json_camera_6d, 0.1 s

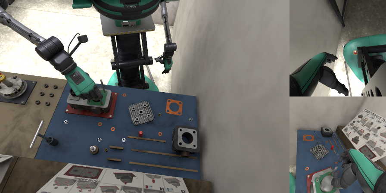R -195 -21 639, 13 34 93, 63 69 -35, 20, tips 17 22 107, 17 71 107, 6 44 74, -10 40 66, -21 39 60. L 110 -225 1146, -44 -10 89, -53 -78 -35, 96, tips 15 12 123, 21 -106 124, 4 -106 125, -13 -107 122, -28 -104 102. Base. Camera 1522, 6 -48 -87
{"right": {"position": [-0.195, -0.021, 0.639], "rotation": [0.762, -0.635, 0.125, 0.633, 0.692, -0.347], "gripper": 0.020, "thumb": [0.017, 0.022, 0.107], "index": [0.017, 0.071, 0.107], "middle": [0.006, 0.044, 0.074], "ring": [-0.010, 0.040, 0.066], "little": [-0.021, 0.039, 0.060]}, "left": {"position": [0.110, -0.225, 1.146], "rotation": [-0.726, 0.622, -0.292, -0.525, -0.777, -0.348], "gripper": 0.096, "thumb": [0.015, 0.012, 0.123], "index": [0.021, -0.106, 0.124], "middle": [0.004, -0.106, 0.125], "ring": [-0.013, -0.107, 0.122], "little": [-0.028, -0.104, 0.102]}, "base": [0.000, 0.000, 0.000]}

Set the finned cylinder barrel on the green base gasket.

{"right": {"position": [-0.194, -0.032, 0.620], "rotation": [0.762, -0.636, 0.123, 0.633, 0.693, -0.345], "gripper": 0.020, "thumb": [0.017, 0.023, 0.107], "index": [0.017, 0.071, 0.107], "middle": [0.006, 0.044, 0.074], "ring": [-0.010, 0.040, 0.066], "little": [-0.021, 0.039, 0.060]}, "left": {"position": [0.110, -0.224, 1.146], "rotation": [-0.726, 0.622, -0.292, -0.526, -0.776, -0.348], "gripper": 0.096, "thumb": [0.015, 0.012, 0.123], "index": [0.021, -0.106, 0.124], "middle": [0.004, -0.106, 0.125], "ring": [-0.013, -0.107, 0.122], "little": [-0.028, -0.104, 0.102]}, "base": [0.000, 0.000, 0.001]}
